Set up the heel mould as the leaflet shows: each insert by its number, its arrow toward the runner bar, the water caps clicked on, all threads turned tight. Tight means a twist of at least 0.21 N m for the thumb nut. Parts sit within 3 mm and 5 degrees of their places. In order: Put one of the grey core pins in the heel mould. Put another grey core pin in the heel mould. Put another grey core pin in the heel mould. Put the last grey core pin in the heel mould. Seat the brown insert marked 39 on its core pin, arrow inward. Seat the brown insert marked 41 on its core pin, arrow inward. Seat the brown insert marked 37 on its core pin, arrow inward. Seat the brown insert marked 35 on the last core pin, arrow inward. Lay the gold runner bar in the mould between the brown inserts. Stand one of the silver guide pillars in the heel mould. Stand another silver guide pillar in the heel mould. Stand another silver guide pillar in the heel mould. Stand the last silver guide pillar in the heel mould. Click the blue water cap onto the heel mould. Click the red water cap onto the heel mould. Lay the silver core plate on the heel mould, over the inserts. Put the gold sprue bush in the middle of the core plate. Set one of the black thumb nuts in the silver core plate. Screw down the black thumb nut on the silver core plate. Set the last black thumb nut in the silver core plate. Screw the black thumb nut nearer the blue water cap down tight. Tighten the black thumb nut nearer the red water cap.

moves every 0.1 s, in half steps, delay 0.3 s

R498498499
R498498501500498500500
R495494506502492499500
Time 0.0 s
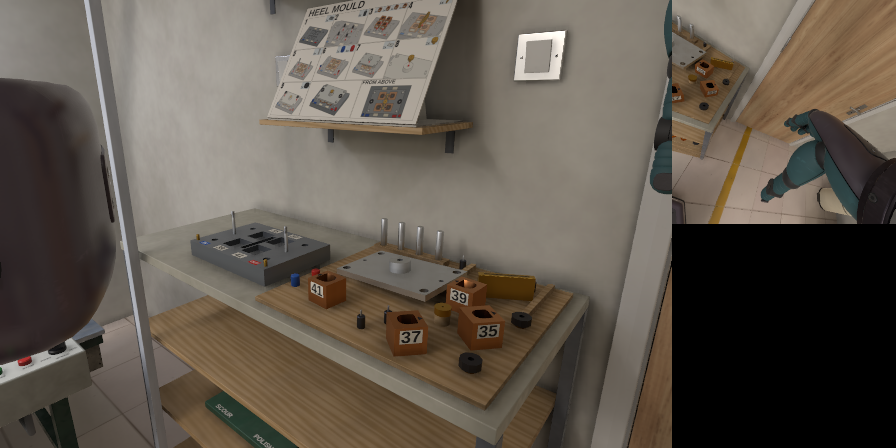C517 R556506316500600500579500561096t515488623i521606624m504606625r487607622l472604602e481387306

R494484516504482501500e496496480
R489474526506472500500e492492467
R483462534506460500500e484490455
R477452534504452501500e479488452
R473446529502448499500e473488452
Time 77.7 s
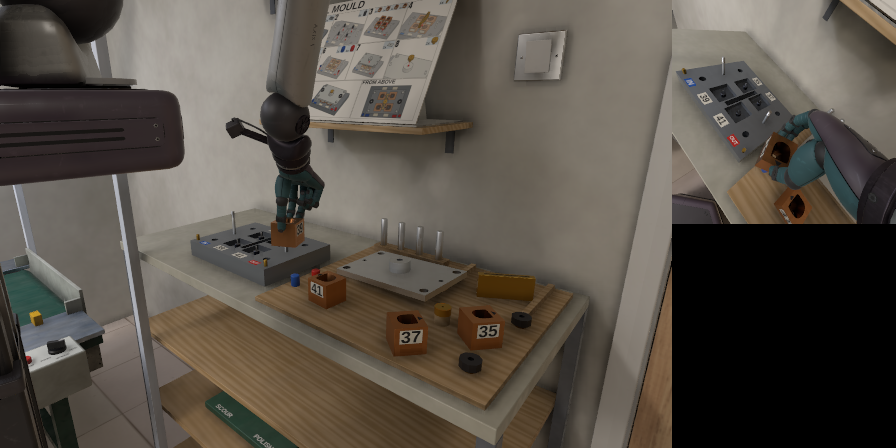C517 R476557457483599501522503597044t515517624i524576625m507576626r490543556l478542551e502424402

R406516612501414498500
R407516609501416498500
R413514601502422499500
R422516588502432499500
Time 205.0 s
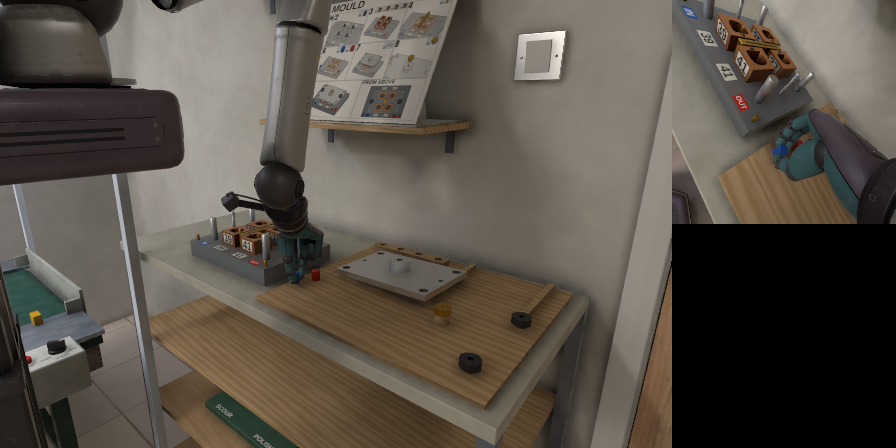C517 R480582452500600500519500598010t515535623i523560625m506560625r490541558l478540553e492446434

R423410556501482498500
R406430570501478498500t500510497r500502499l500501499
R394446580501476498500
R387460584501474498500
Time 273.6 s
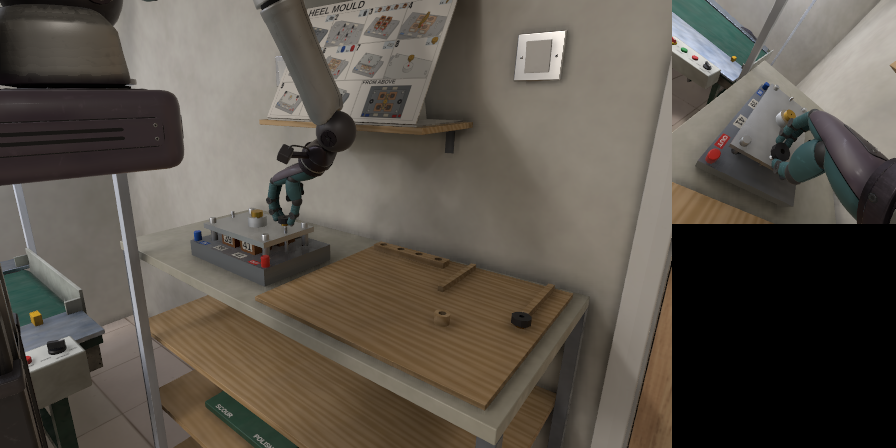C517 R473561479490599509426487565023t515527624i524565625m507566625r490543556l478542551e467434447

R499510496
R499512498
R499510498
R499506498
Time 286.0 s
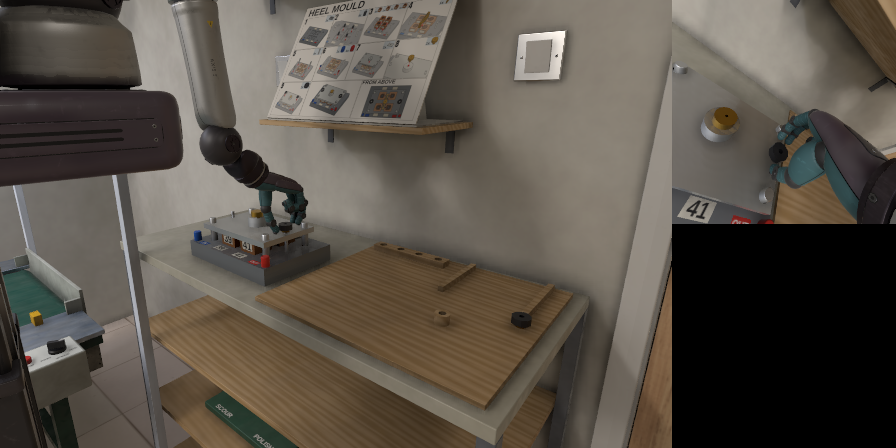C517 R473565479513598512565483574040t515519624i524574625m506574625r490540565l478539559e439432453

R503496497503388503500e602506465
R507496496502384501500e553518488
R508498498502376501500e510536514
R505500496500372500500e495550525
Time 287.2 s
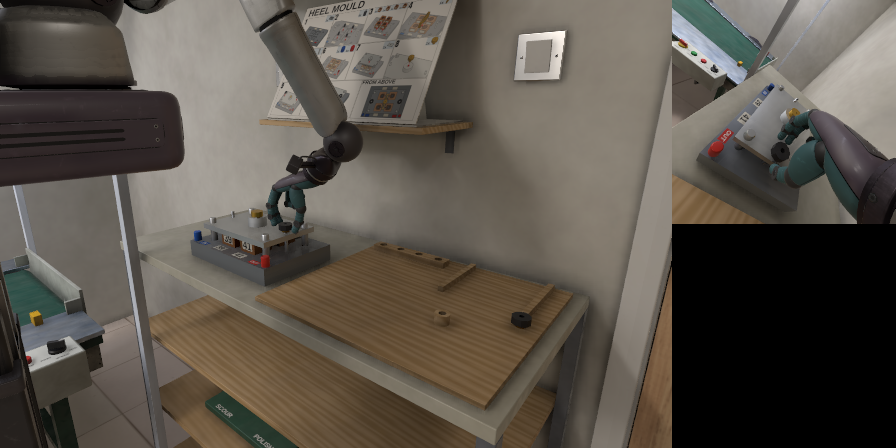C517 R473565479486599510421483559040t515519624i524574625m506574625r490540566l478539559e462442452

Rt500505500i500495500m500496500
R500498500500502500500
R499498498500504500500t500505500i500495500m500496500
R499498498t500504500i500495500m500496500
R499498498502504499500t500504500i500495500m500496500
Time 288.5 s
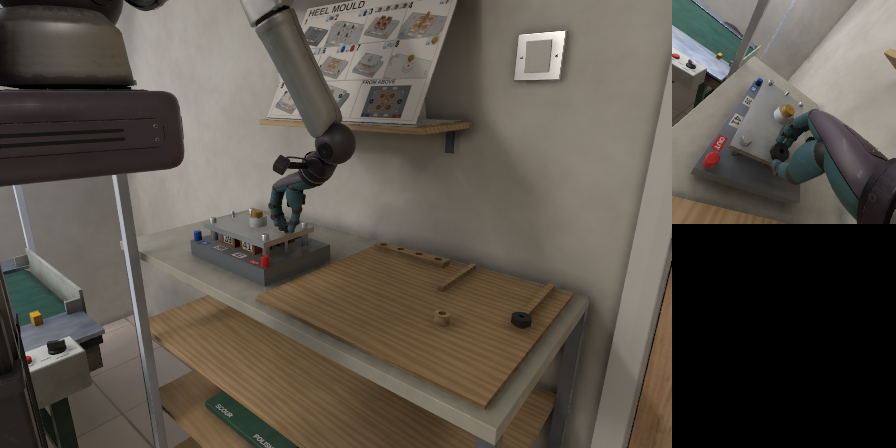C517 R473565479489598513438482576025t515527624i524566625m506567625r490540565l479539559e463439451

R495498497498614501500r500500497l500500498
R497498497499610498500r500500497l500500498
R497498497499608498500
R497498497499604498500t504523493r500501497l500501498
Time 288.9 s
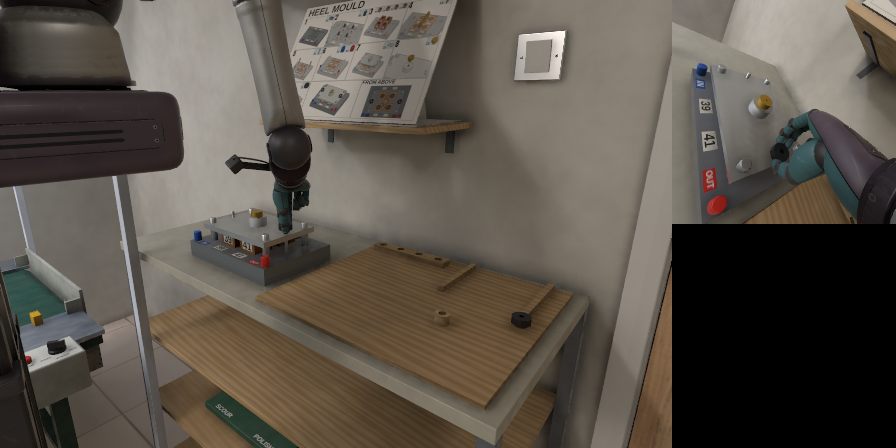C517 R473565479499598518496482598023t515527624i524565625m507566624r490540561l479540555e464433447

R497498497499600498500
R498498499501598498500
R498498499501596498500e412504512
R496498501502596499500t502522493m499491497r500501499l500501499e470504505
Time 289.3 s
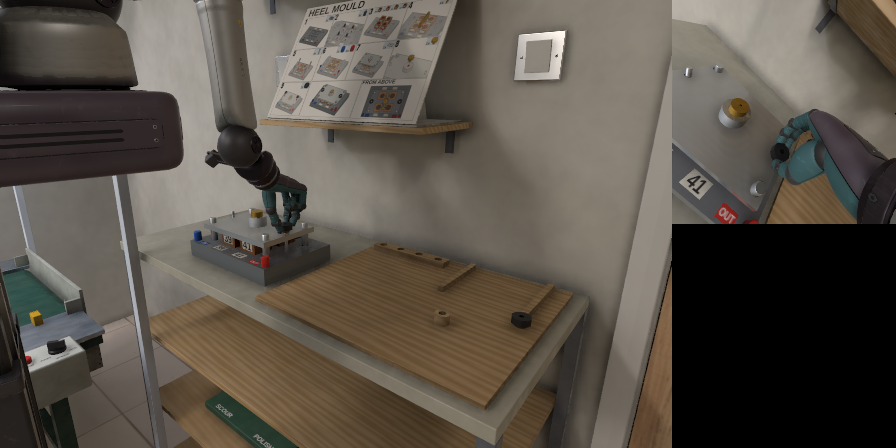C517 R473565479509599514553483583023t515527624i524565625m507566624r490540558l479540553e449432452

R496498501502598499500e540510501
R498498501500602500500e582520501
R500498500498616501500r499502499
R500498500498634501500
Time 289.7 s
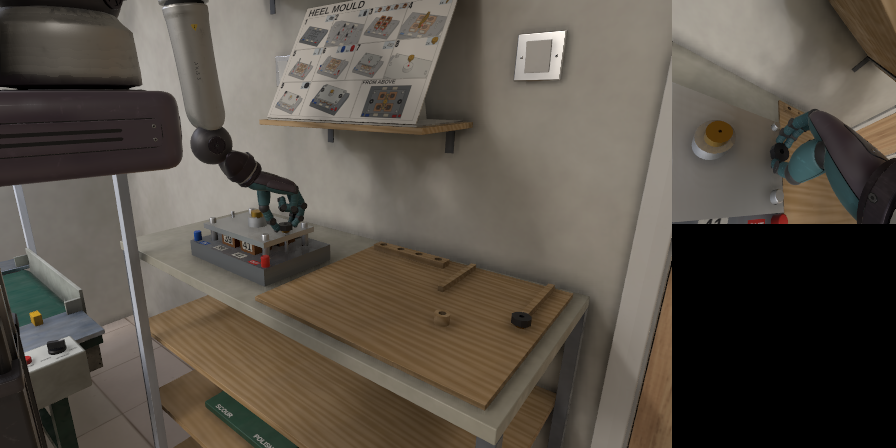C517 R473565480516598508588482545023t516527624i524565625m506566624r490541557l478541552e435432454

R500498500498634501500
R500498500499620502500
R499498498499584502500
R499498496499548502500
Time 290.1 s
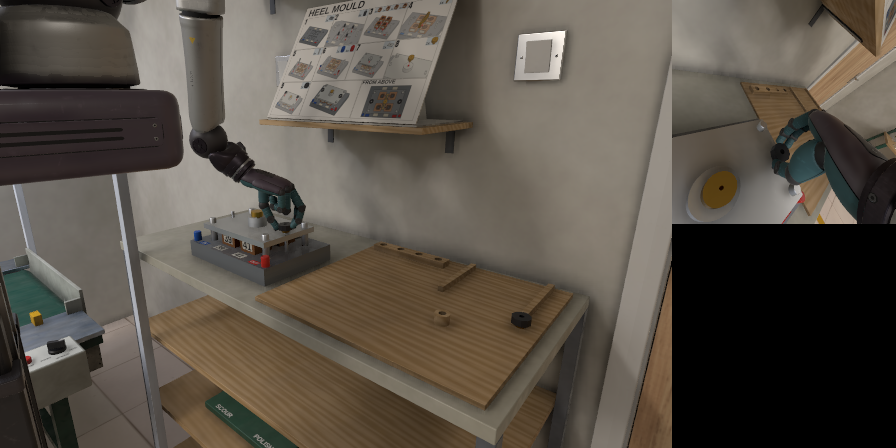C517 R473565480518598499597482485023t515527624i524565625m506566625r490543556l478542551e446436454

hold
R497498497
hold
hold
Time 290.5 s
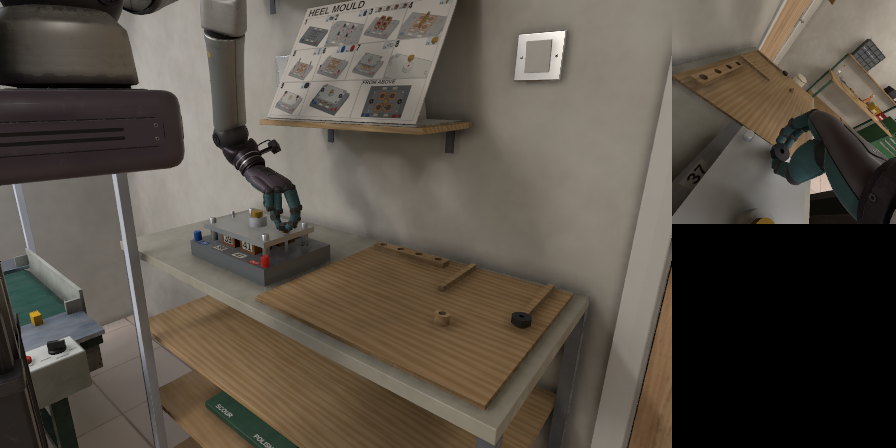C517 R473565480513599489576483437023t515528624i524565625m506566625r490543556l478542551e454444456

R499498496t501513497i499493499m500494498
R499498496500496500500t500502500i500499500m500499500
R499498496500494500500t500498500i500501500m500502500
R499498496499488498500t500496500i500503500m500504500
R499498496499464498500t499493500i500506500m500506500r500499501l500499501
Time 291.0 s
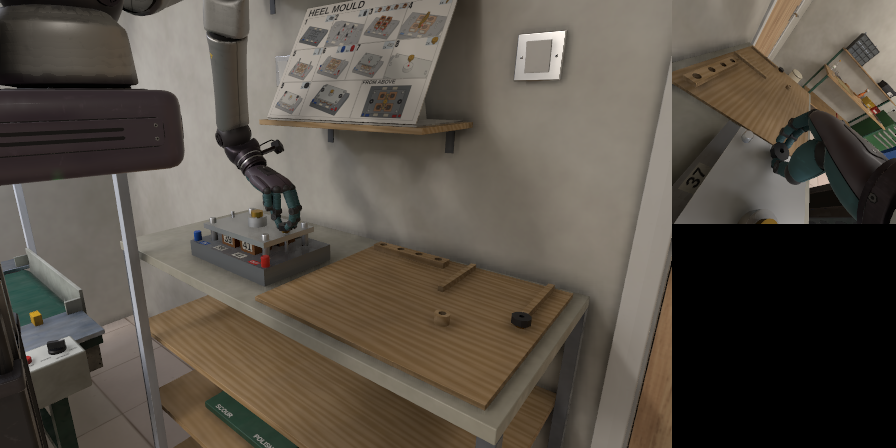C517 R473565480513599489574483435023t516528624i524566625m506567625r490543556l478542551e454444456

R501498496499434498500t499493500i499507500m500506500r500499502
R500498494502396499500t499496500i499505500m500503500r500498506l501498505
R500498494502372499500i500501500r500499504l501499504
R498498492500372500500r500499507e428444490
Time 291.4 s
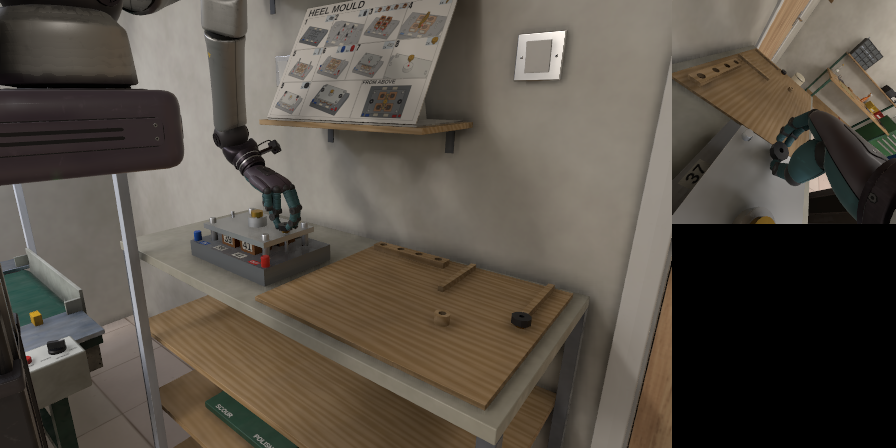C517 R472565480514598489578482440031t516524624i524570626m506571625r490543556l478541551e453444456

R495498491498384501500r500499505l501499503e405460495
R495498491498398501500e391476499
R497498490498404501500l500499503e421486501
R498498488498408501500r500500501
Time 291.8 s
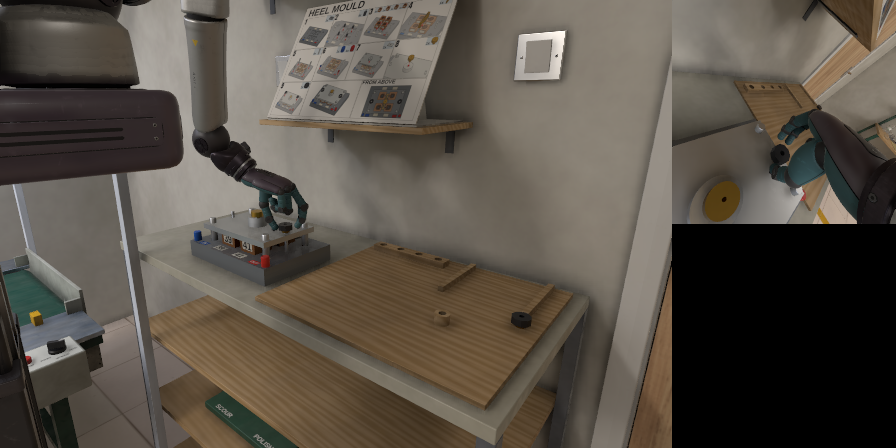C517 R473565480518598500598482496039t516520624i524574626m506574625r490541561l478540555e446435454

R501498489498410501500
R502500491501410502500
R500500494501404502500
R501500496503398503500
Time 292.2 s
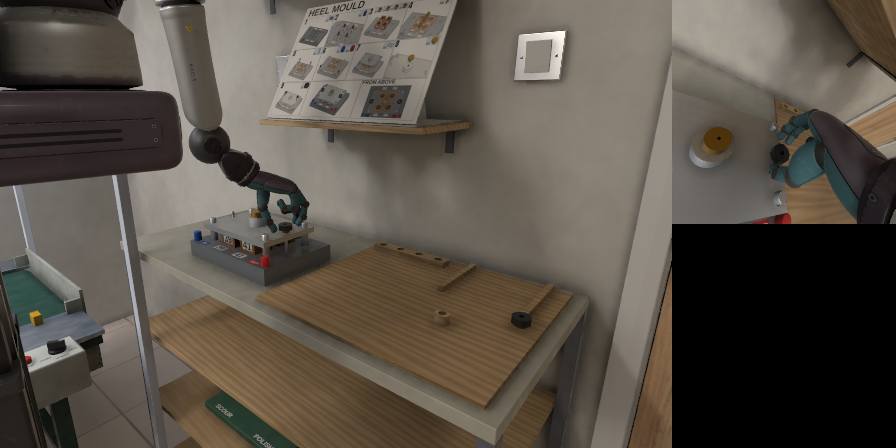C517 R473565480516598508585482550039t515520624i524573626m506574625r490540566l478538559e433432454

R501498496503392503500
R501498496503390503500e617504465
R503496497502388501500
R505496496502384501500e553520488
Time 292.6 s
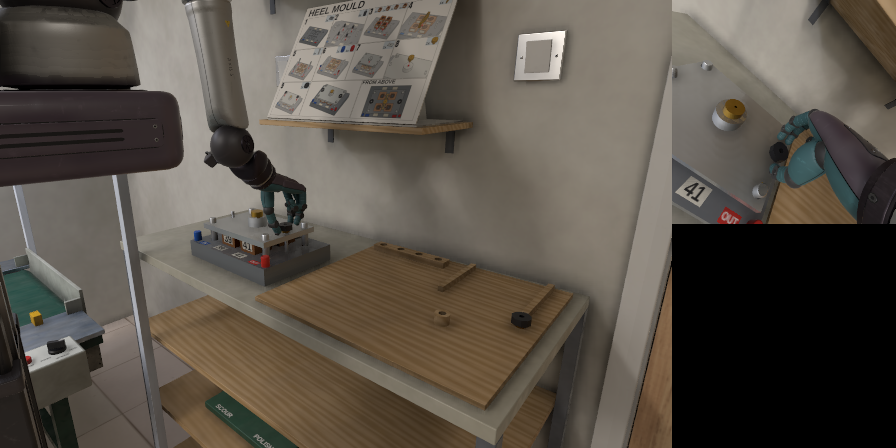C517 R473565479510599514549483586039t515520624i524573626m506574625r490540566l478538559e447432452

R508496498502376501500e510538514
R505498496501372502500e492552528
R505500494498378501500
R504500493496394501500
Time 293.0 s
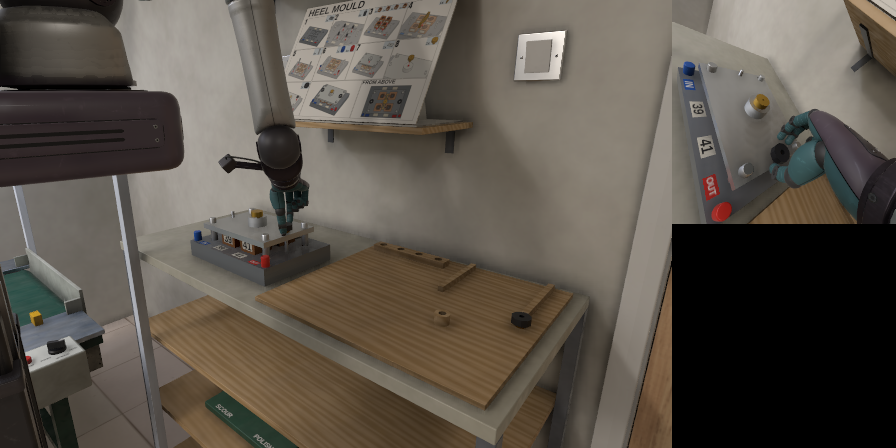C517 R473565480499598518490482598039t515520624i524573626m506574625r490540566l478538559e463433448

R507500494498428501500
hold
hold
hold
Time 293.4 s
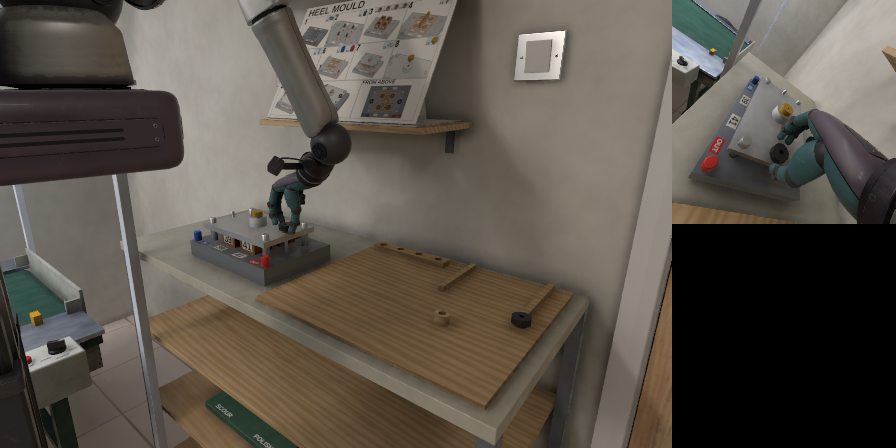C517 R473565480489598513431483571039t515520624i524573626m506574625r490540566l478538559e462440452

R499498498
Rt500501500i500498500m500499500
Rt500505500i500494500m500495500
R499498498500502500500
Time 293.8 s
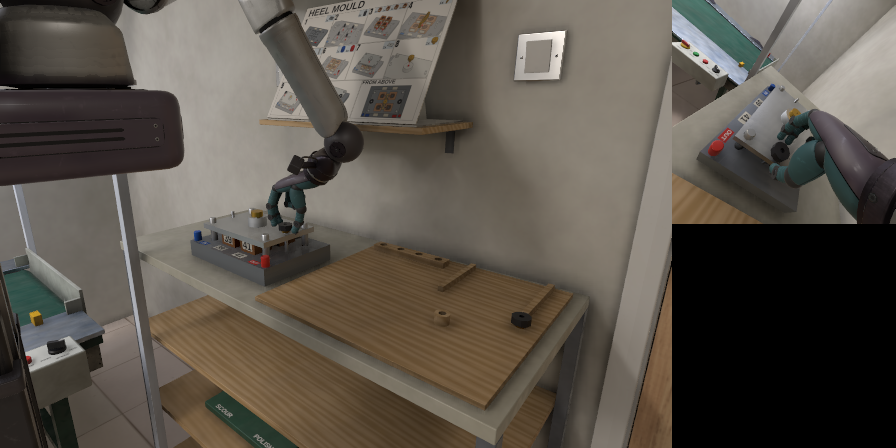C517 R473565479486599510421483558039t515520624i524573626m506574625r490540566l478538559e462443453

Rt499504500i500494500m500495500
R499498498500504500500t499504500i500494500m500495500
R499498498500504500500t500504500i500497500m500495500
R499498496500508500500t500504500i499500500m501500500
R499498496500526500500t500505499i499496499m500498499l501501500
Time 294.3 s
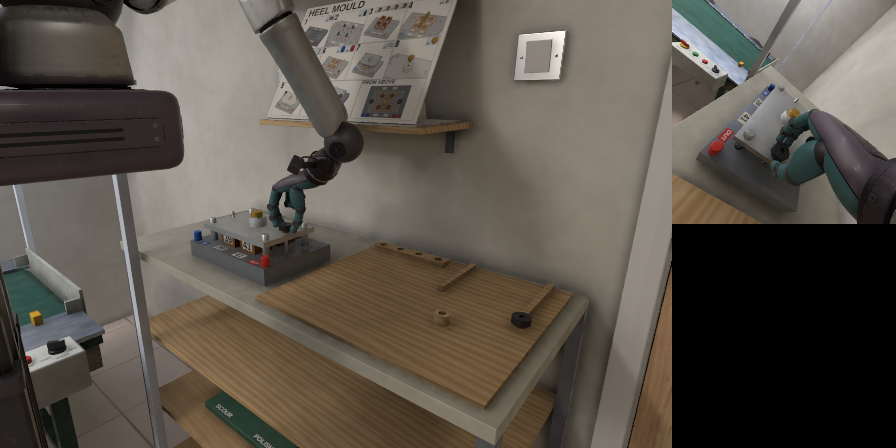C517 R473565479486599510421483559029t515524624i524568626m506569625r490540566l478538559e462443452

R499498496500552500500t501513496i498491497m500494497r500500497l501501498
R497498497502582499500t502521494i498486496m499489496
R497498497502604499500t503521493m499489496r500500497l501500497e513454475
R497498497502616499500t503522493m499489496r500500497l501500498e529450464
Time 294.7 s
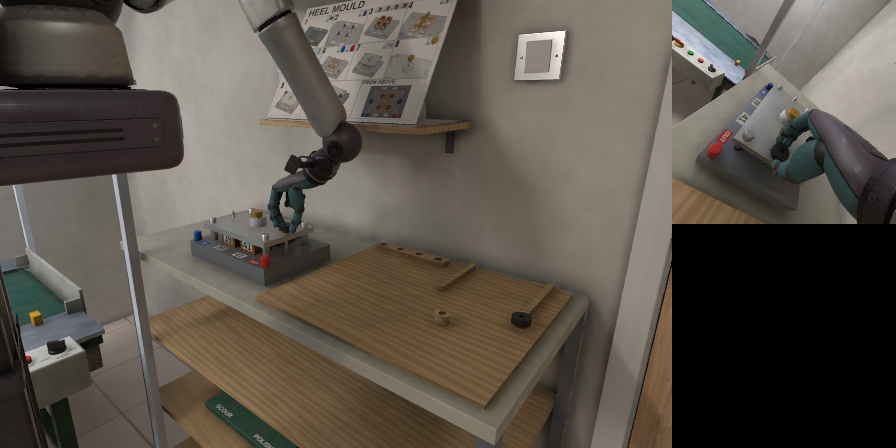C517 R473565479487599511424483563026t515526625i524567626m507568626r490540566l478539559e462442452

R497498497500618500500l501500498
R496498495499616502500m500491497r500500497l500500498
R494498495498614501500r500500497l500500498
R497498497500610500500
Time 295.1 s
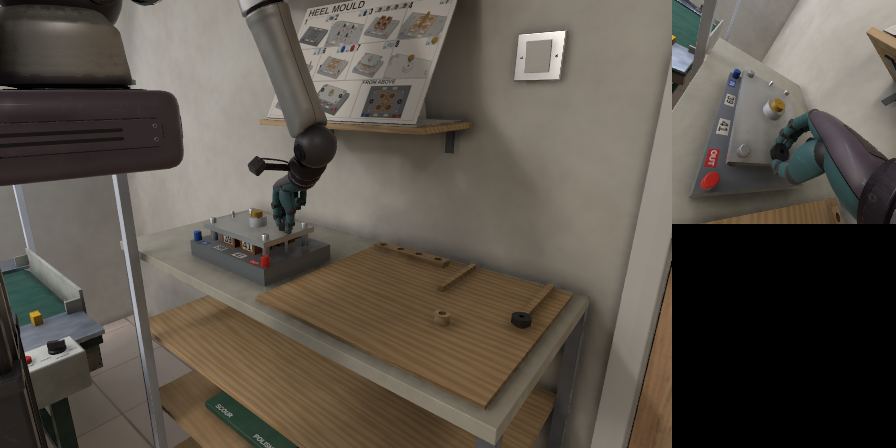C517 R473565480494598517464482592023t515526624i524564625m506565625r490540563l479539556e464435449

R497498497499608498500t502523493r500501497l500501498
R497498497501606498500
R497498497499602498500
R497498497501598498500r500501498l500501499
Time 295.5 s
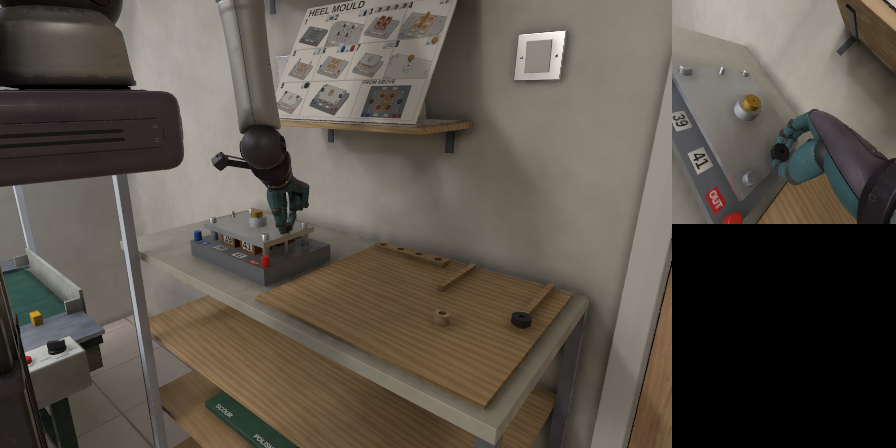C517 R473565480504599516526483595023t515527624i524564625m506566625r490540559l479539554e458432449

R498498499501594498500e407502511
R498498499502596499500e468504505
R498498501500598500500r499502499l500501499e538510501
R498498501500602500500e584520500
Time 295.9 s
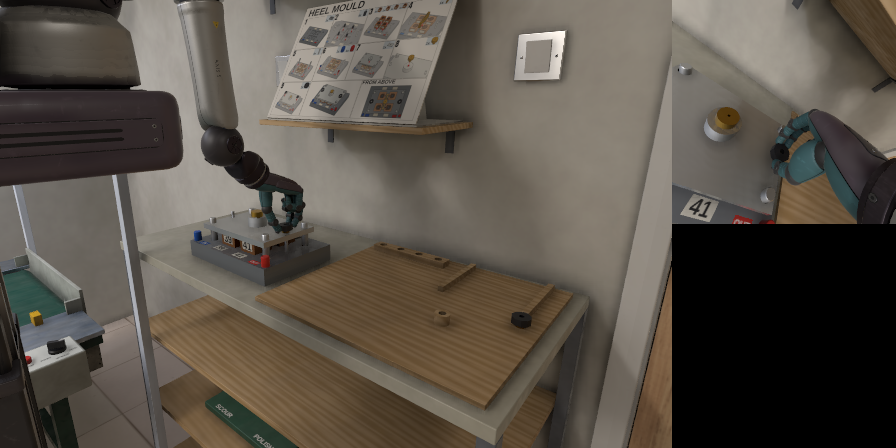C517 R473565480513599511573483566023t515527624i524564625m506566625r490541557l479541552e440432453

R500498500498618501500
R500498500498634501500
R499498498499634502500
R499498498497620503500
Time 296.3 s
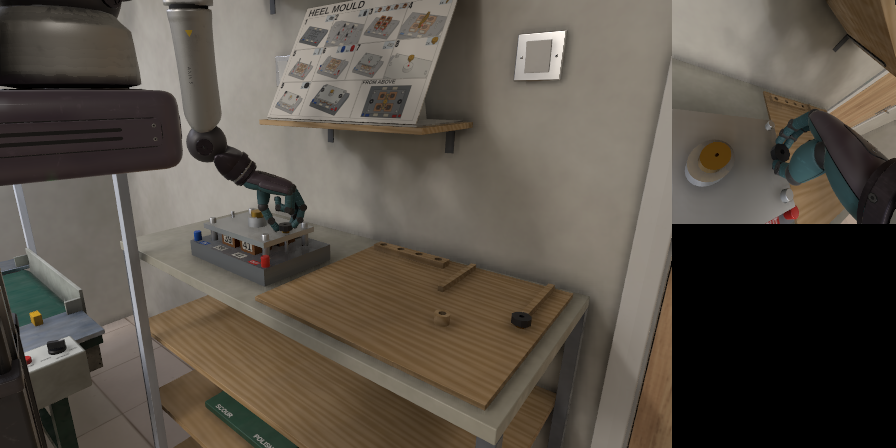C517 R473565480518598505596482519023t513527624i524564625m506566625r490543556l478542551e440433454

R497498497499584502500
R497498497499548502500
hold
hold
